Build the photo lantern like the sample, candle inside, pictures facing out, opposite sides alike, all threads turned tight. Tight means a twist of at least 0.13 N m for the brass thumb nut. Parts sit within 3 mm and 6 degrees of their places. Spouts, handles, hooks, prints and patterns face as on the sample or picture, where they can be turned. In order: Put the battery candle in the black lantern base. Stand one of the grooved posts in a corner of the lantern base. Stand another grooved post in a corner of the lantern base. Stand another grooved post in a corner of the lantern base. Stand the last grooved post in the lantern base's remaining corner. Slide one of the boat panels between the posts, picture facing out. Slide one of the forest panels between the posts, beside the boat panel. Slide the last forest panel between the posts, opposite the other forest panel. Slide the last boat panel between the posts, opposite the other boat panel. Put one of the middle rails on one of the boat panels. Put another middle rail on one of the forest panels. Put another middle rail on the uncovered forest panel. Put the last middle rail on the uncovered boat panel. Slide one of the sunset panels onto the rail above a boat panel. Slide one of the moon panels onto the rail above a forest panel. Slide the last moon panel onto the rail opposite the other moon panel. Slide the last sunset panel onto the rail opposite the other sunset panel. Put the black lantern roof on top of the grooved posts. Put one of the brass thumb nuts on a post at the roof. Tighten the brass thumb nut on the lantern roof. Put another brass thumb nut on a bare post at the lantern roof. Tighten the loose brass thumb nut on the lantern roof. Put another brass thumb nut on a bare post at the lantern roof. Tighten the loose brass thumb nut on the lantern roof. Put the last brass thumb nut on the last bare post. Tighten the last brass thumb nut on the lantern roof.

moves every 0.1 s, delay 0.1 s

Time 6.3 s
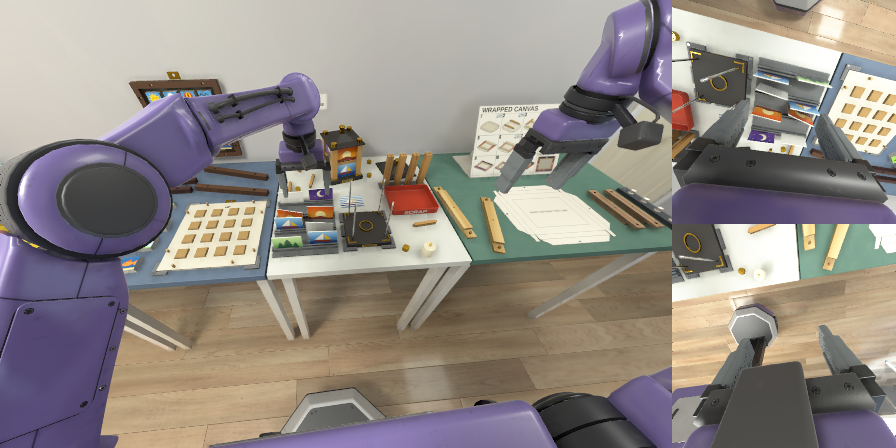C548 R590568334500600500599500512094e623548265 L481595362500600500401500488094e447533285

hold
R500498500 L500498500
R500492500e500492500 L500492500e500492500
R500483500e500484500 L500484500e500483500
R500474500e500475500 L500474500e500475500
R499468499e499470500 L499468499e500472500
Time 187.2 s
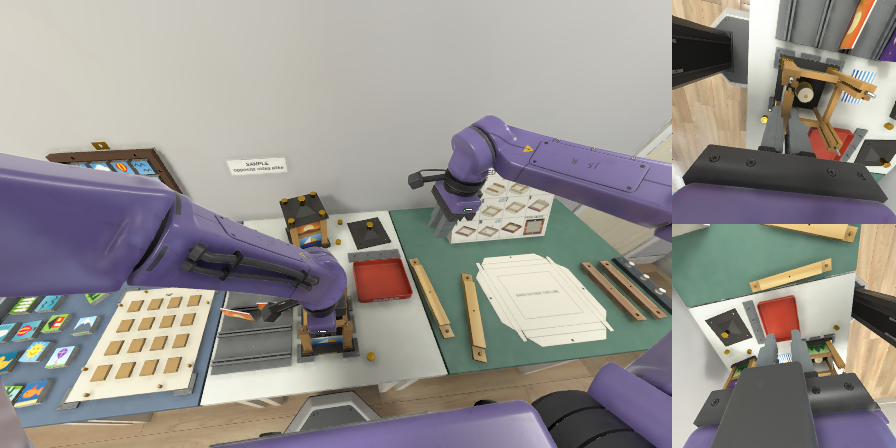C548 R560604337500600500509500400022e618548276 L493633292501600500490500599010e449513262

L500505500501500492500
L499507500
L498507500
L498507499500500499500
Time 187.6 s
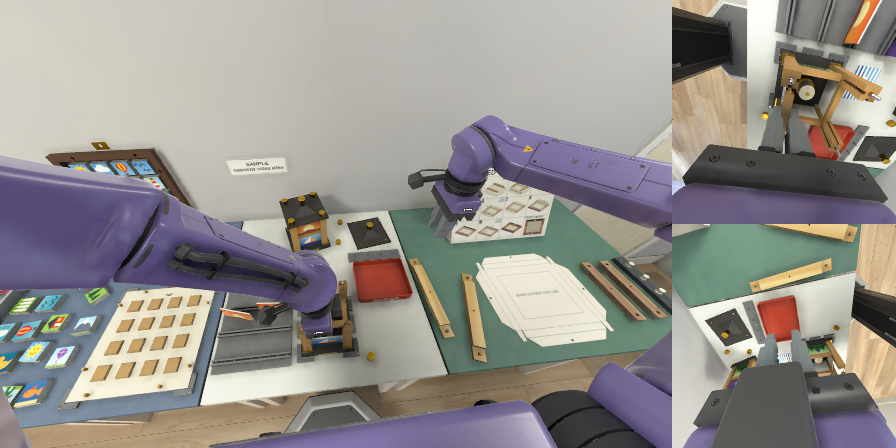C548 R560604337500600500509500400022e618548276 L493635292508600501490500599010e446513263

L498506499
L498506500
L498505500
L499504500
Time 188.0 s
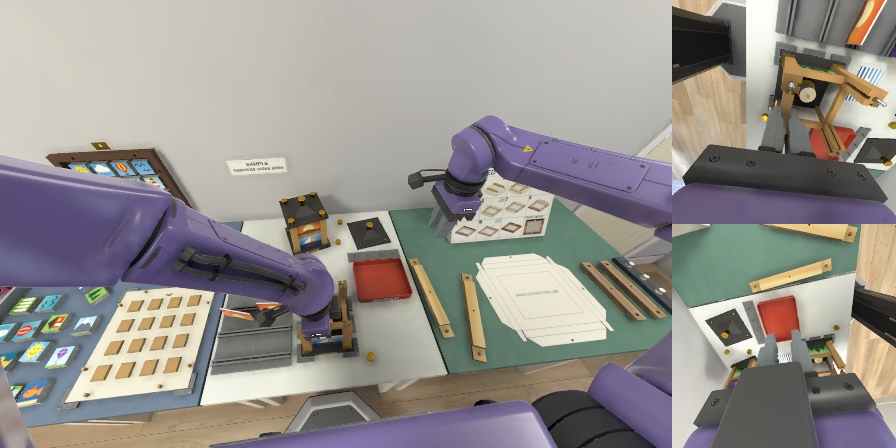C548 R560604337500600500509500400022e618548276 L492637292508600501490500599010e446514265

hold
hold
hold
hold
hold
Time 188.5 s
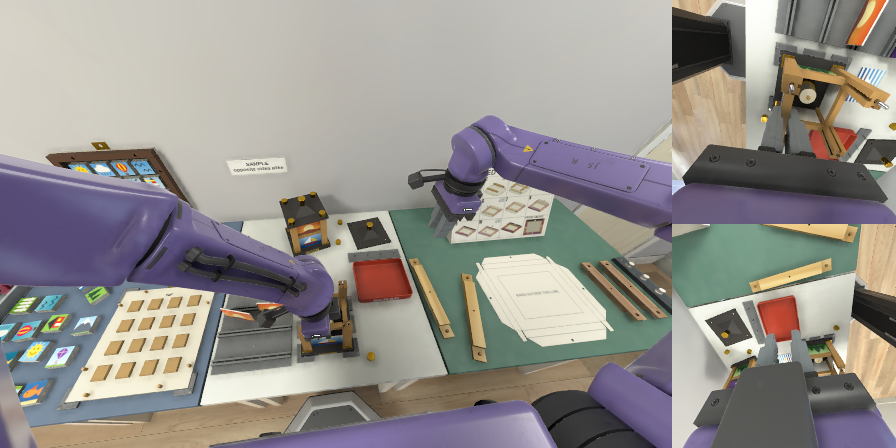C548 R560604337500600500509500400022e618548276 L492638292508600501490500599010e447514265

Le495502504
Le486505511
Le477509517
Le472512520
Le469516522
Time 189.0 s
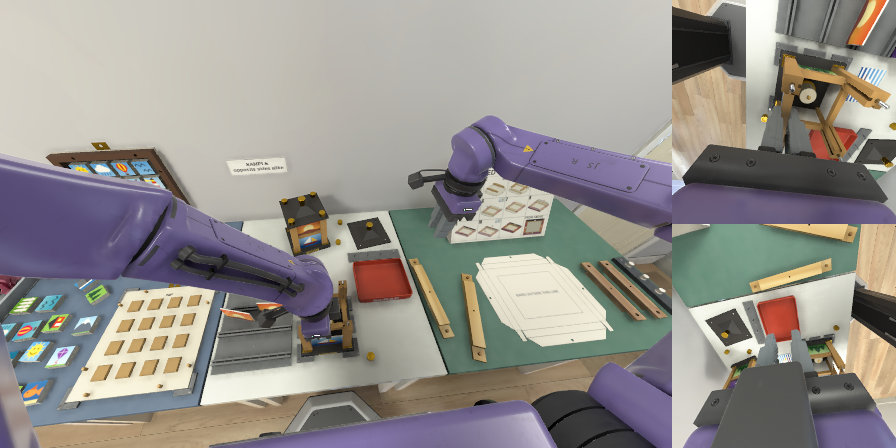C548 R560604337500600500509500400022e618548276 L492638292508600501490500599010e443516268

Le469519522
L500501500500500501500e479516518
L501504500500500503500
L501512500500500505500
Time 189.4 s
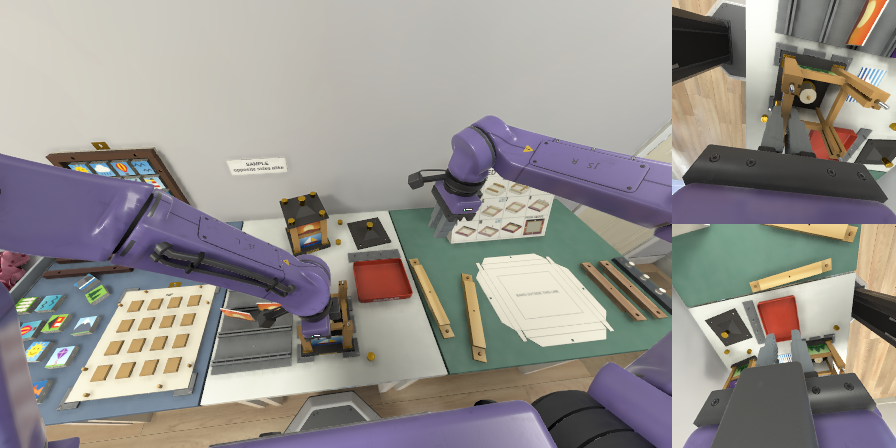C548 R560604337500600500509500400022e618548276 L492638292508600501490500599010e433521275

L502520500500500506500
L501529500499500505500
L501535500e525518516
L500534500500501502500e519519516
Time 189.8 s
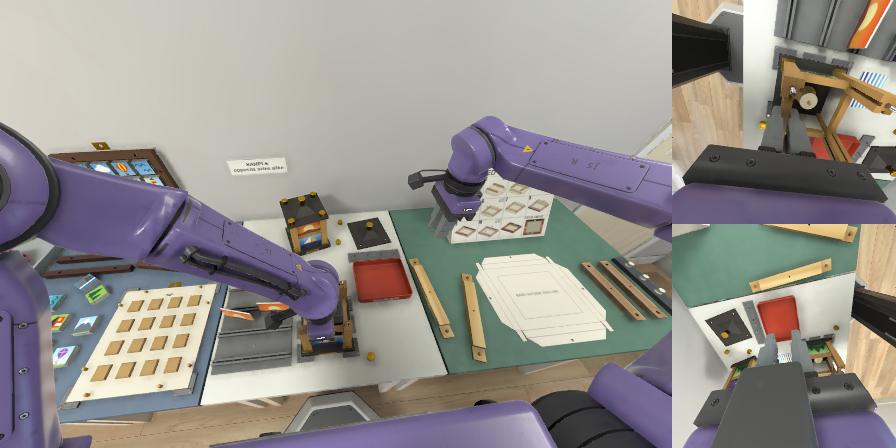C548 R560604337500600500509500400022e618548276 L493643292502600500490500599010e439524278

L500528500e516516512
L500518500e511509507
L500510500e507505503
L500505500e503502502
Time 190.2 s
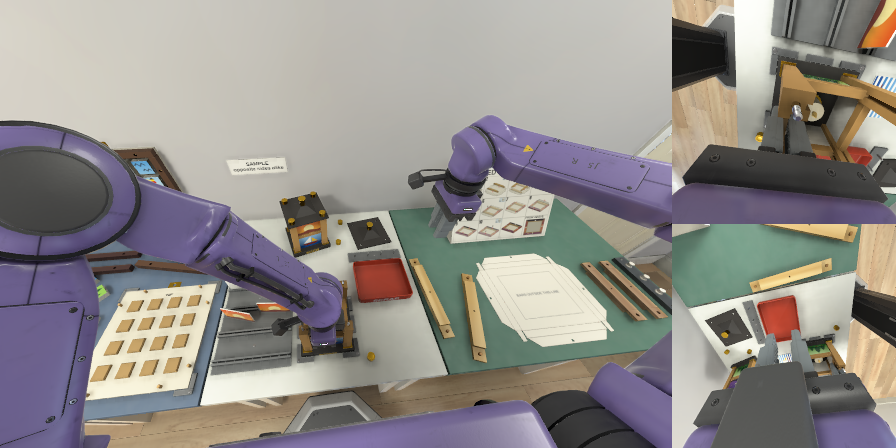C548 R560603337500600500509500400022e618548276 L493654292500600500491500600010e446530283

Le501500500
hold
hold
hold
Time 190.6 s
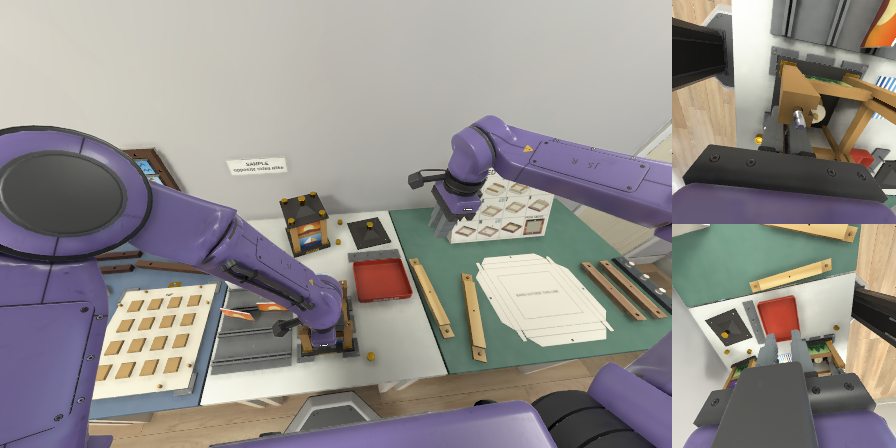C548 R560603337500600500509500400022e618548276 L493655292500600500491500600010e446530283

L500500499500500500512
hold
hold
hold
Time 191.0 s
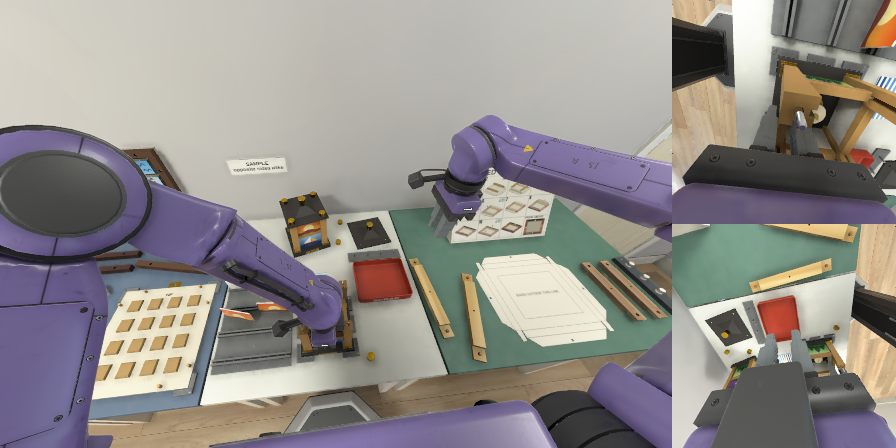C548 R560603337500600500509500400022e618548276 L493655292500600500491500600022e447530283

L500499500
L500496500
L499491500
L499481501
L498471501500500500495
L496459503
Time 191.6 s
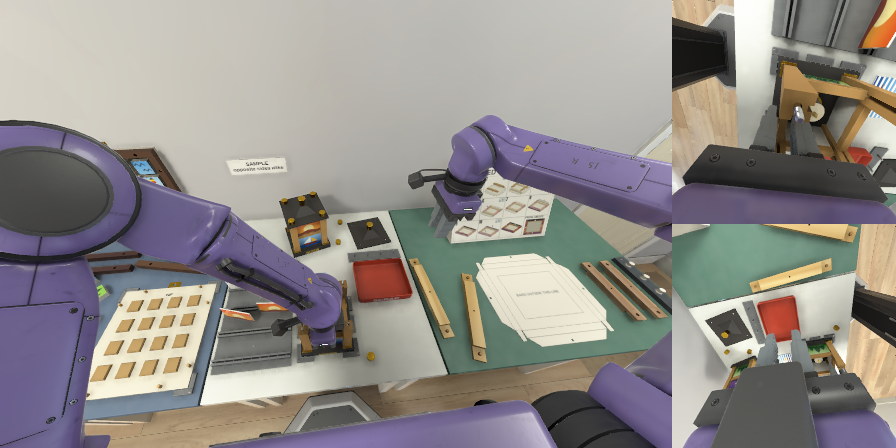C548 R560603337500600500509500400022e618548276 L493652292500600500491500600022e445529282

L492451504
L485450508500501500500
L478454512
L470469517499502500500e455497488
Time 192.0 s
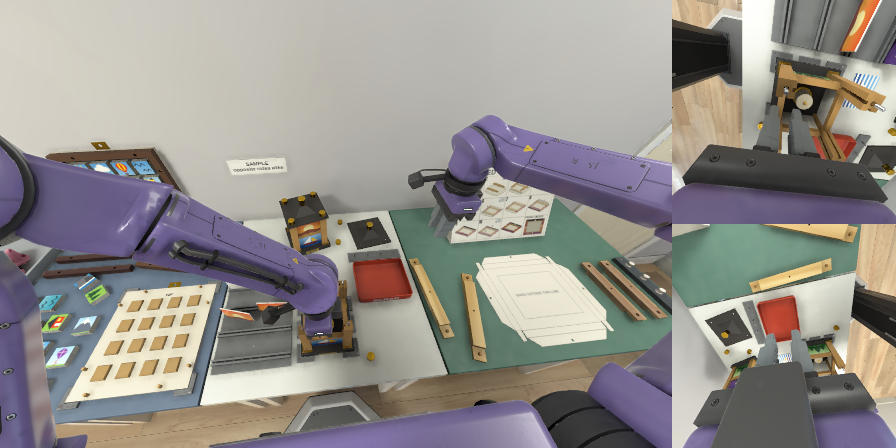C548 R560603337500600500509500400022e618548276 L490637294501600501491499600017e434522276

L464486521499502500500e458505494
L460508524499503500500e466513503
L458524525500503501500e474517508
L459535525
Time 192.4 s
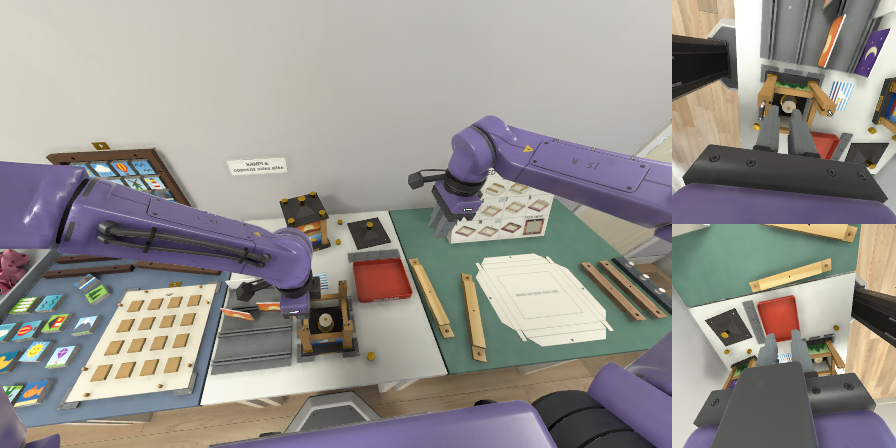C548 R560604337500600500509500400022e618548276 L479630300501600500493500600017e419523273

L460540523500502501500
L463540521500502501500
L467536519501502500500
L475528515501502500500
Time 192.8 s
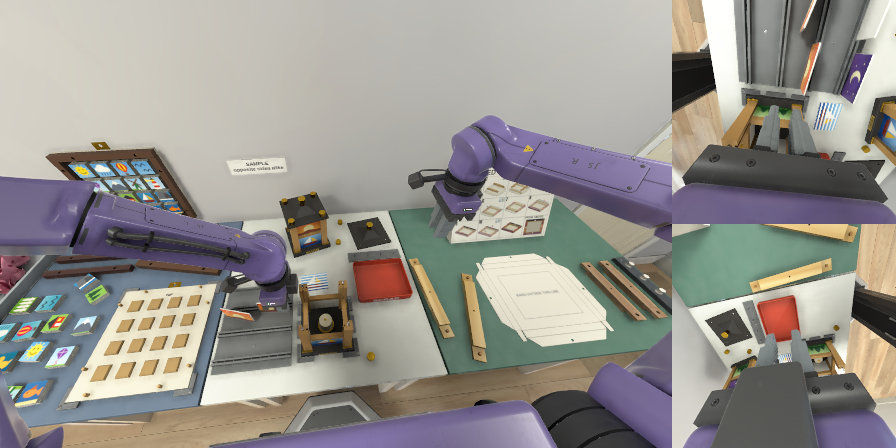C548 R560604337500600500509500400022e618548276 L466643308501600499496501600017e412530278

L483519511
L491510505
L496504502
hold
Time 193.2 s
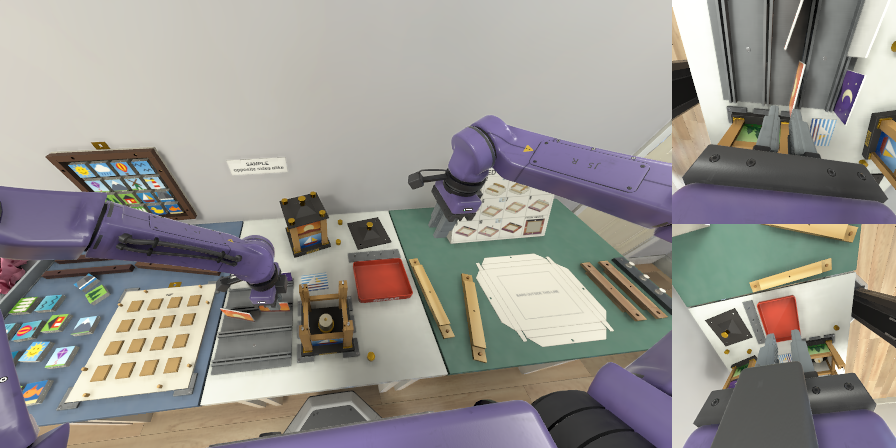C548 R560604337500600500509500400022e618548276 L459651312501600500498500600017e410535280

L500500500
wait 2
L497502502
L493505504
L488511507e492510503
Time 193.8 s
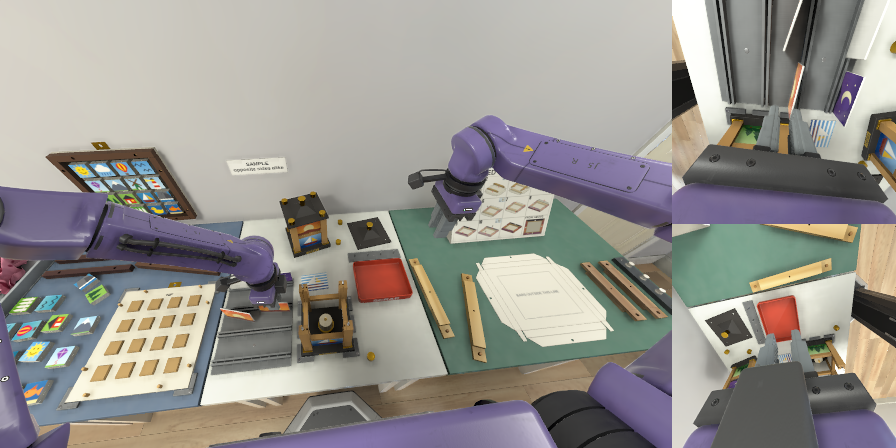C548 R560604337500600500509500400022e618548276 L458651312500600500498500600017e410535280

L485516508e491513505
L485519508e493515507
L487520507
L492519504500501500500
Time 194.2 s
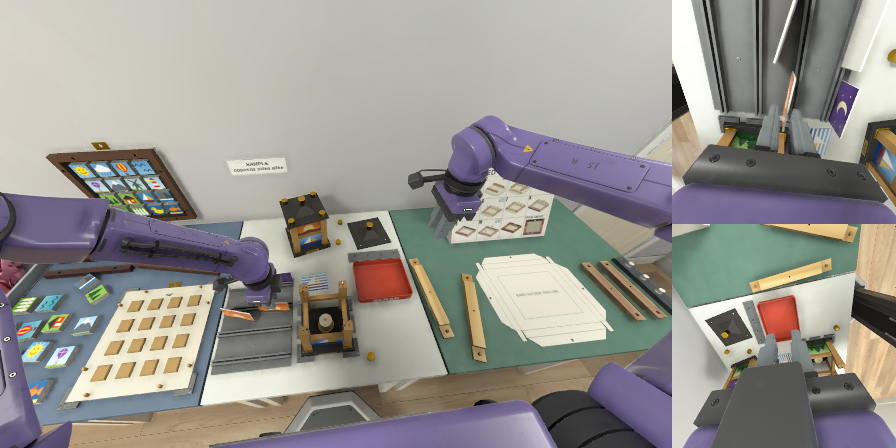C548 R560604337500600500509500400022e618548276 L454656315501600500498500600017e407539282

L496516502
L499511500
L500507500
hold
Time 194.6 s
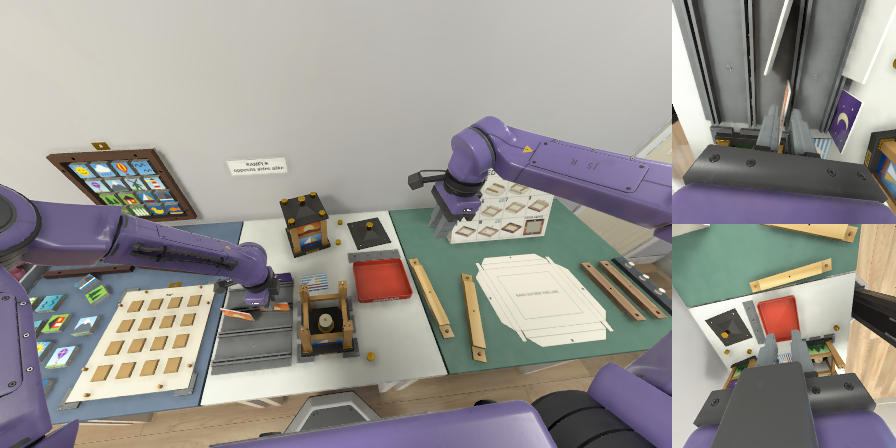C548 R560604337500600500509500400022e618548276 L452662316500600499499501600017e407543284

L500502500
hold
hold
hold
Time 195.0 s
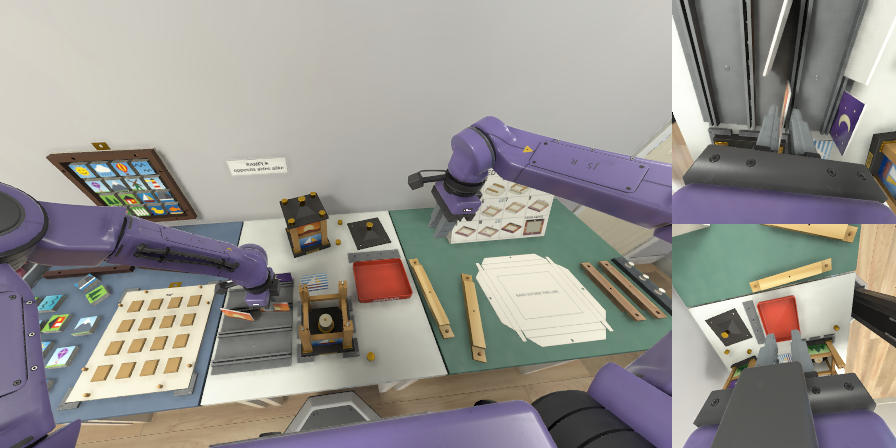C548 R560604337500600500509500400022e618548276 L452663316501600500499500600017e408543285

L500499500500500500483
hold
hold
L500500500
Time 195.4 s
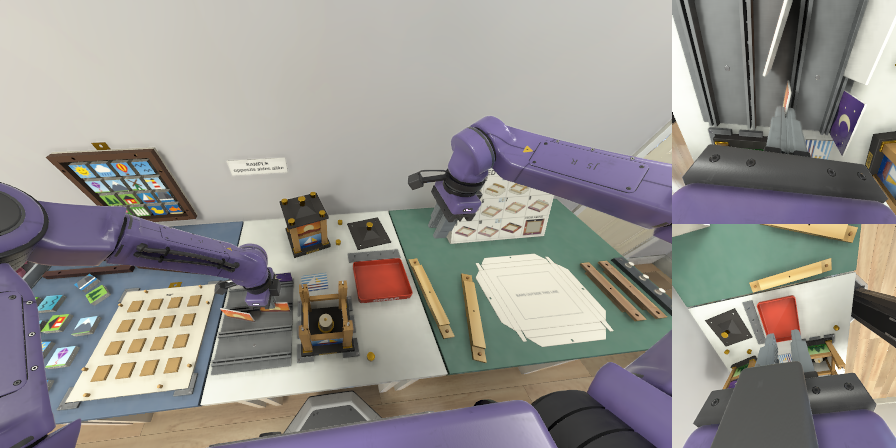C548 R560604337500600500509500400022e618548276 L452663316501600500499500600002e408543285

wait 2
L500495500
L501489500
L503477498
L507467495500499500500
L514456491e498475481
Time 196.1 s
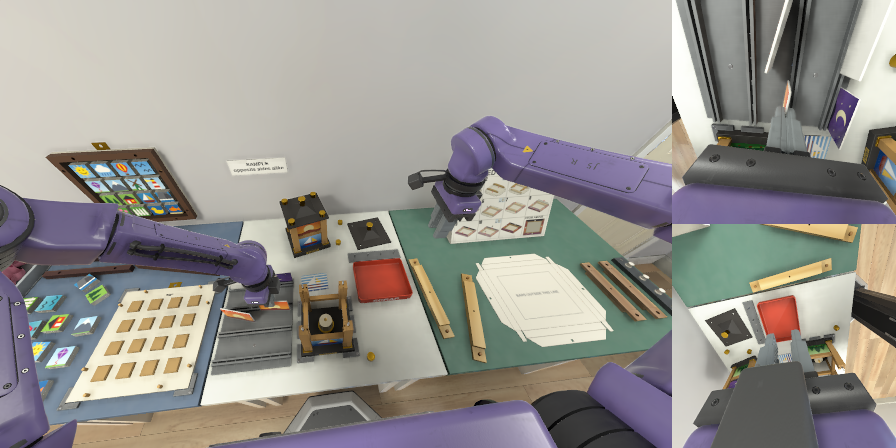C548 R560604337500600500509500400022e618548276 L452658316501600500499500600002e407541283

L521450487e501473479
L529448483500498500500e505472479
L535449479e511472480
L540452476499497500500e516473482
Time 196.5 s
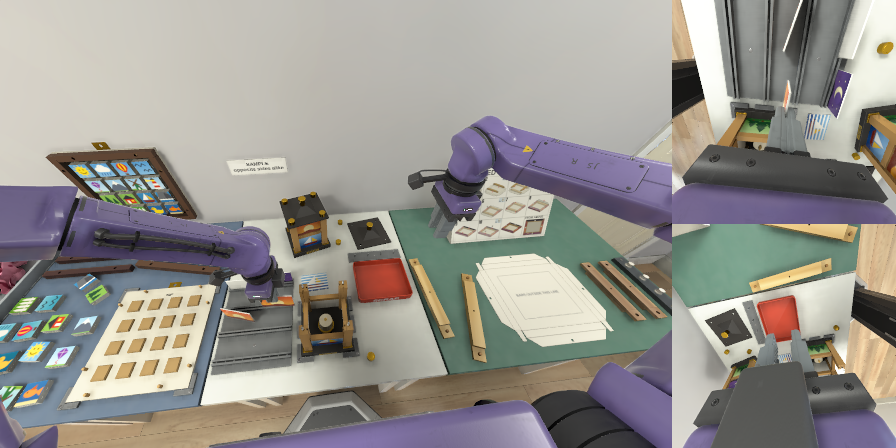C548 R560604337500600500509500400022e618548276 L460641312501600501497499600002e407532276

L543455474499498500500e520475484
L545458472499497500500e522476485
L546460472
L547465471499497500500
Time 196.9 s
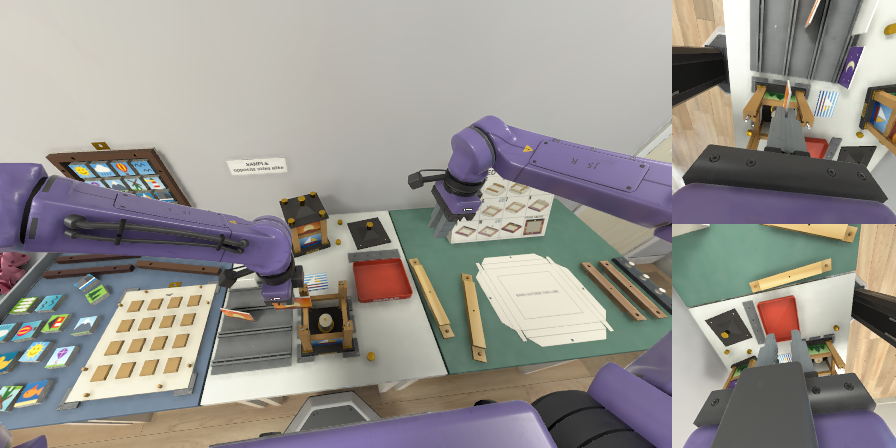C548 R560604337500600500509500400022e618548276 L474626303500600500493500600002e413523270

L546472473
L539484476500498499500
L531496482500498499500
L519507489
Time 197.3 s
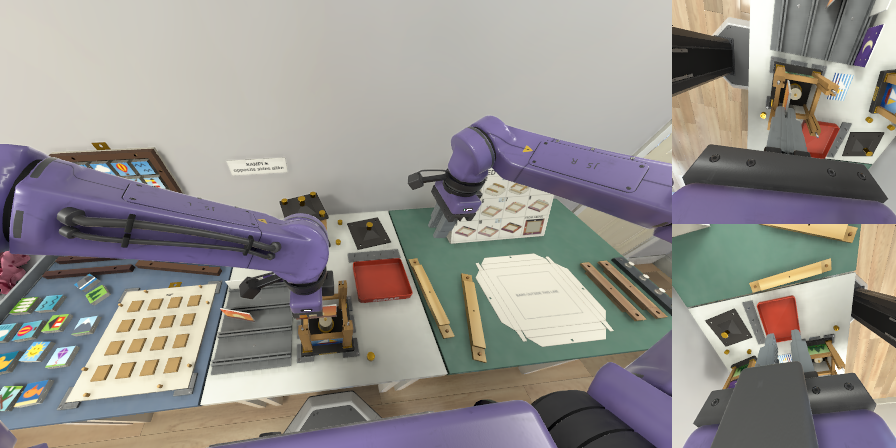C548 R560604337500600500509500400022e618548276 L488617294500600500491500600002e423516266

L510513494
L503513498
L501510500
L500506500
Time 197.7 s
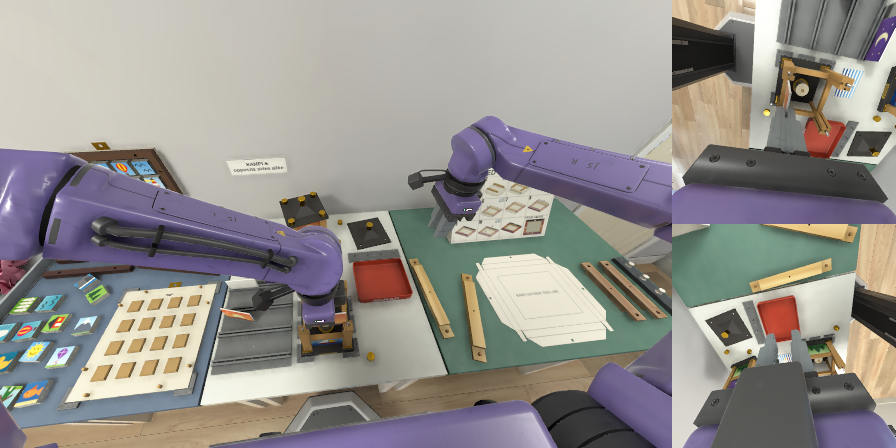C548 R560604337500600500509500400022e618548276 L492621292500600500490500599002e429516267

hold
hold
hold
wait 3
L500501500
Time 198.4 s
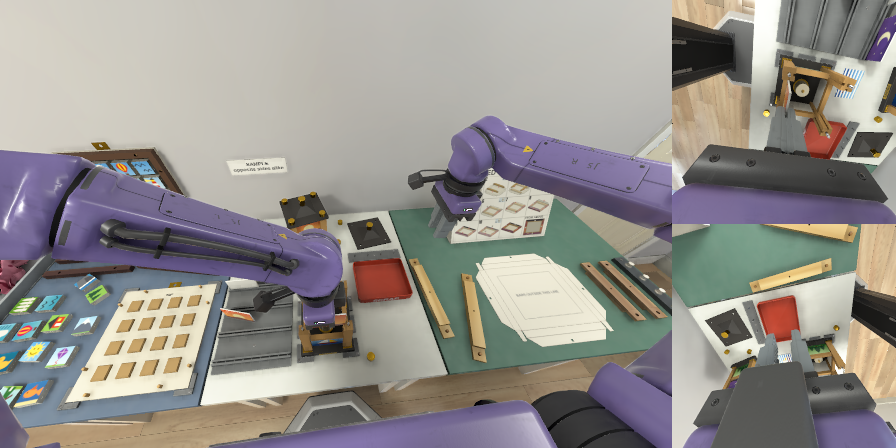C548 R560604337500600500509500400022e618548276 L492622292501600500490500599002e429516268

L499503500
L499505500
L499507500
L500507500
L500507500
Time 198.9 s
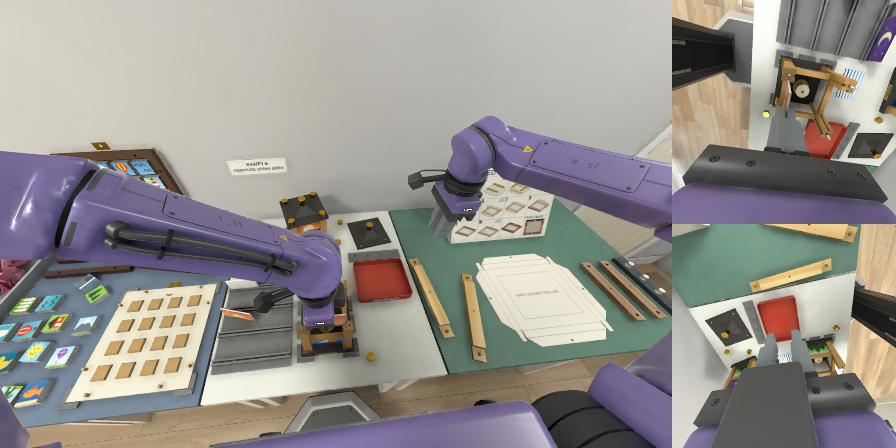C548 R560604337500600500509500400022e618548276 L492623292501600500490500599002e430517269

L500507500
hold
hold
hold
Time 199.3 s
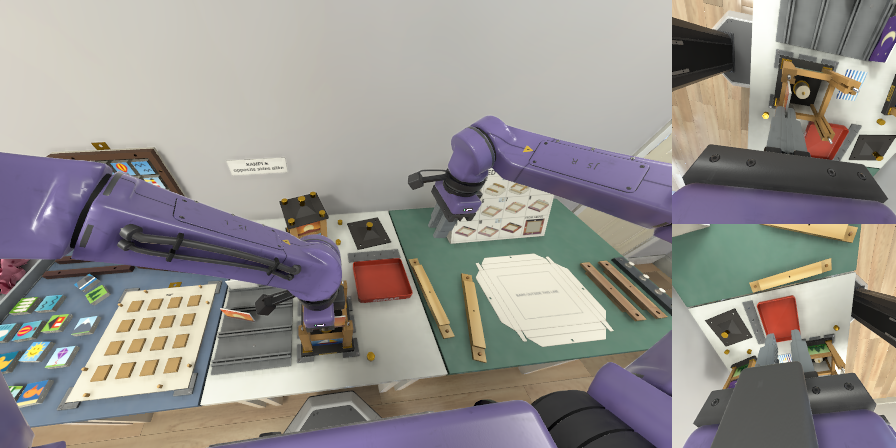C548 R560604337500600500509500400022e618548276 L492626292500600500490500599002e431517270

hold
L500504500
L500509500e502505506
L500518500
L500525500
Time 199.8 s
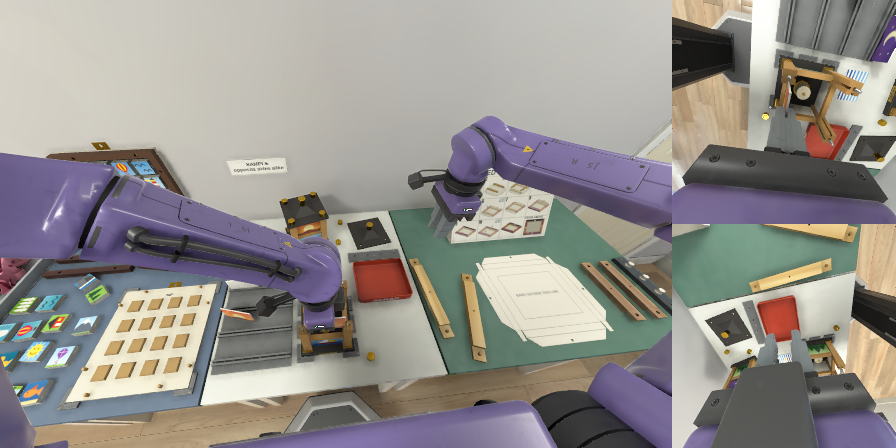C548 R560604337500600500509500400022e618548276 L492627292501600500490500599002e432518270

L500529500
L500527499
L500521499
L500515499
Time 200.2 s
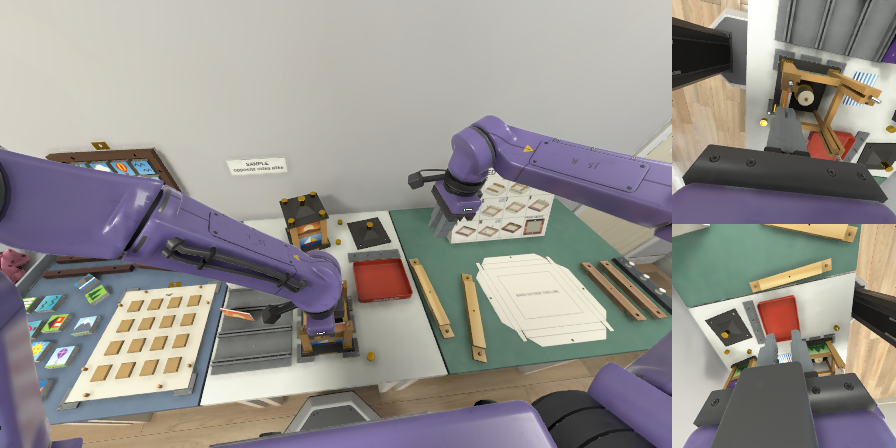C548 R560604337500600500509500400022e618548276 L492637292500600500490500599002e436520274

L499509500
L499506500
hold
hold
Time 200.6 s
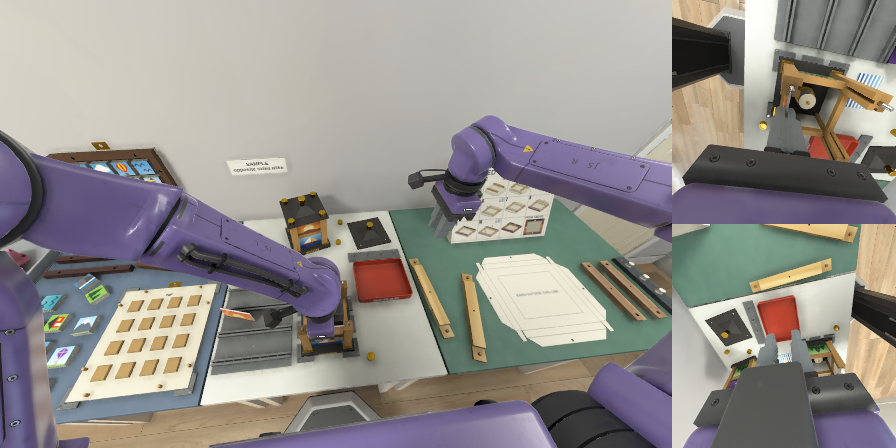C548 R560604337500600500509500400022e618548276 L492640292501600500490500599002e439522276

hold
L500500500500500500512
hold
hold
hold
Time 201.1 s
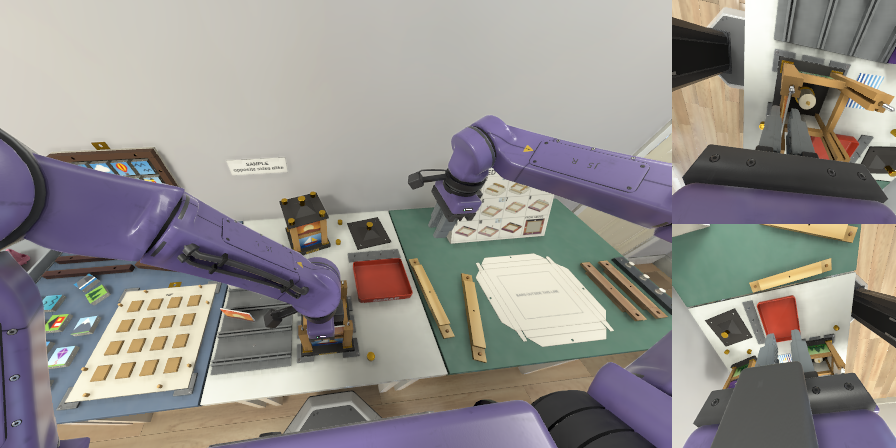C548 R560604337500600500509500400022e618548276 L492640292500600500490500599014e439522276

L500499500
L500495500
L500489500
L498479503
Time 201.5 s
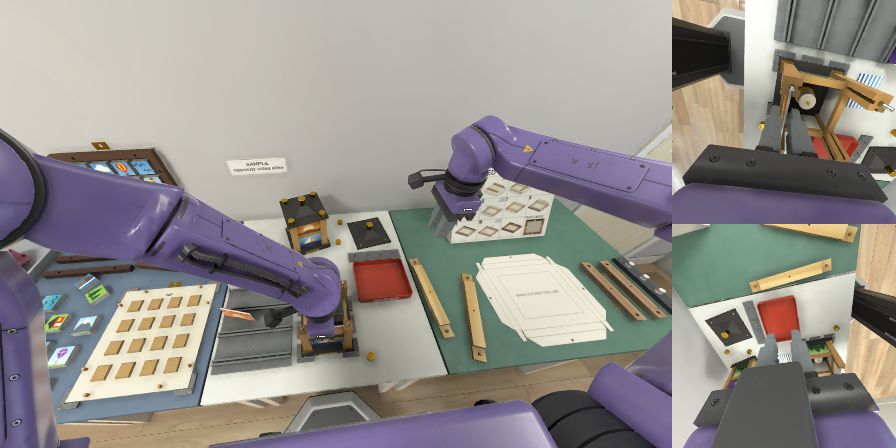C548 R560604337500600500509500400022e618548276 L492640292501600500490500599014e439522276

L494472507500500500503
L486468517
L478469527500499500500
L469476540e462506498
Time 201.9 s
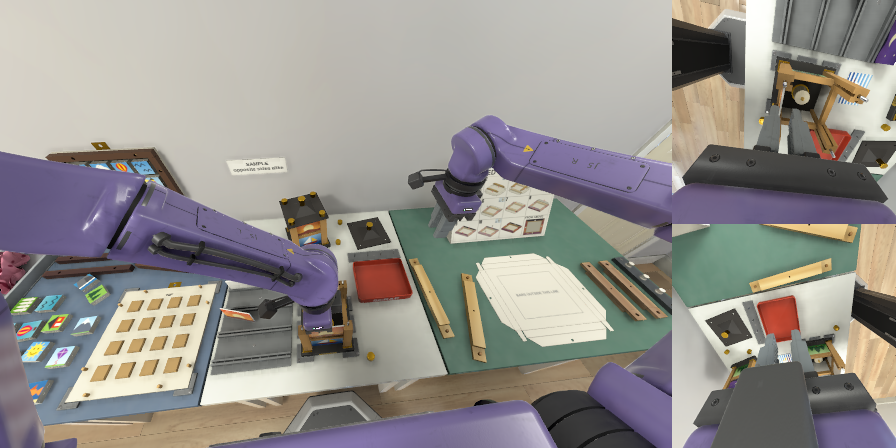C548 R560604337500600500509500400022e618548276 L490632294501600500490500599017e432519273

L463484548500498500500e464511503
L460495552e469516508
L460504552500498501500e476518511
L463518549
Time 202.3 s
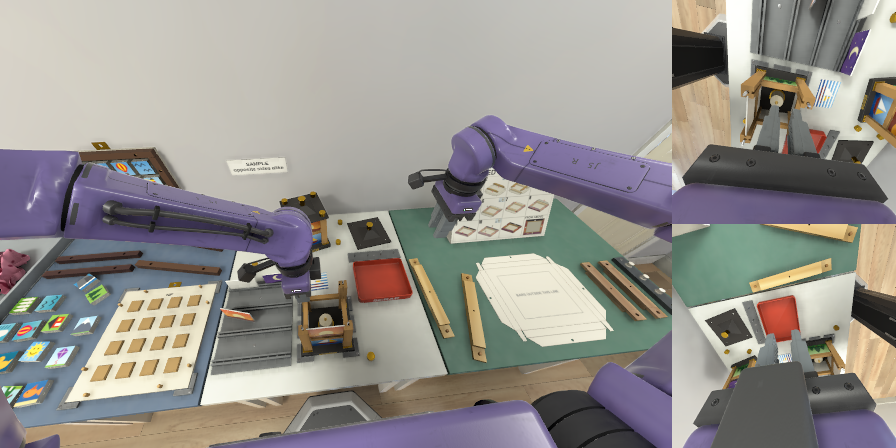C548 R560604337500600500509500400022e618548276 L479625309501600500488500599017e420522273

L465529545500498501500
L468542541
L470548538
L474549534501499500500
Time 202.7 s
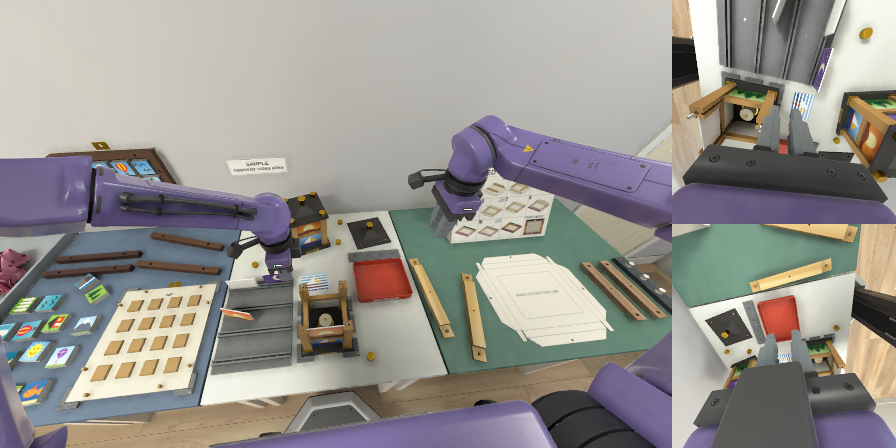C548 R560603337500600500509500400022e618548276 L467633325500600499486501599017e415530279

L478544529
L484533521501499500500
L490522514
L496511507
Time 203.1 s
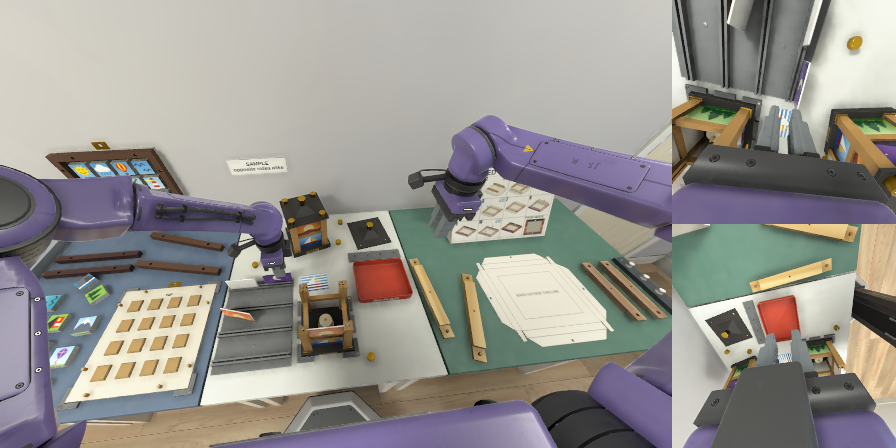C548 R560603337500600500509500400022e618548276 L459648335500600499485501599017e414541286

hold
hold
L500500500
hold
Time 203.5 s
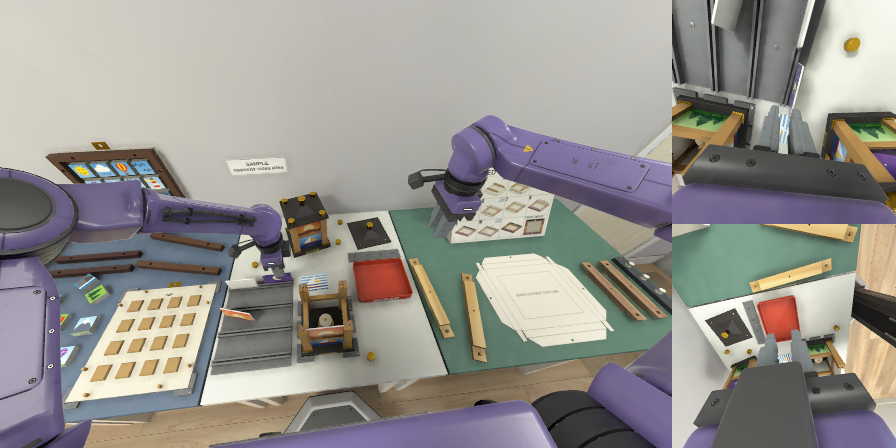C548 R560603337500600500509500400022e618548276 L457651337500600500485500599017e414543288

hold
L497502501e496504501
L493505503
L488511505
L484515507
